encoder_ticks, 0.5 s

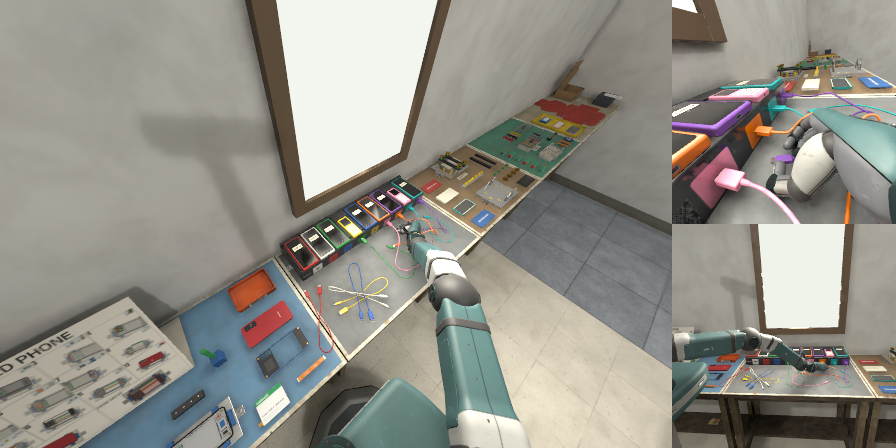R joints -42 87 46 -13 61, 649 577 1, 5 75 -66, 100 -4 2, 12, tips 17 28 106, 17 66 108, 6 44 74. Torso joints 698. Base. Head 52 50. Camera -13 234 825, 40 51 -77, 79 -62 0
1572,3040,2573,1905,2744,12,17,28,106,17,66,108,6,44,74,698,0,0,2048,2640,2617

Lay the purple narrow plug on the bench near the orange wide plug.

1572,3051,2558,1907,2744,5,18,33,106,18,61,108,6,44,75,698,0,0,2048,2640,2617
